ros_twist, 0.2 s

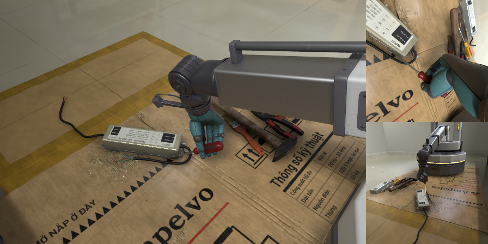R 633 35 78, -46 35 -82, 29 -81 -51, 7, tips 14 35 121, 20 59 122, 5 55 122, -12 54 118, -28 55 107. Camera 325 434 655, 51 -53 -68, -72 -69 0

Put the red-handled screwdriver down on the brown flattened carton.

twist: {linear: {x: 0.002, y: -0.001, z: 0.000}, angular: {x: -0.02, y: -0.02, z: -0.02}}
gripper: {position: 0.000}
thumb: {thumb_x: 0.000, thumb_y: 0.000, thumb_z: 0.000}
index: {index_x: 0.000, index_y: 0.000, index_z: 0.000}
middle: {middle_x: 0.000, middle_y: 0.000, middle_z: 0.000}
ring: {ring_x: 0.000, ring_y: 0.000, ring_z: 0.000}
little: {little_x: 0.000, little_y: 0.000, little_z: 0.000}
